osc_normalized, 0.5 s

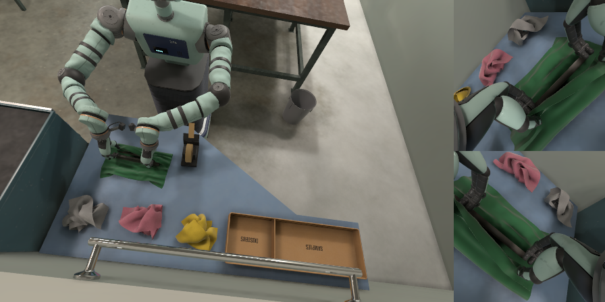R 626 -126 33, -34 10 -94, 93 -11 -35, 15, tips 13 25 104, 18 52 105, 3 54 105. L 637 22 35, -33 -3 -94, -94 8 32, 14, tips 12 -25 105, 18 -52 105, 3 -52 105. Base. Camera 961 297 875, -44 5 -90, -12 99 11

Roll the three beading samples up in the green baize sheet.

[0.005, -0.006, 0.016, -0.032, -0.208, 0.005, 0.13, -0.001, -0.045, -0.001, 0.000, 0.048, -0.003, -0.001, 0.048, -0.002, 0.007, -0.005, 0.019, -0.010, -0.211, -0.002, 0.09, -0.001, 0.039, -0.001, 0.000, -0.063, -0.003, 0.000, -0.067, -0.002, 0.000, 0.000, 0.000]
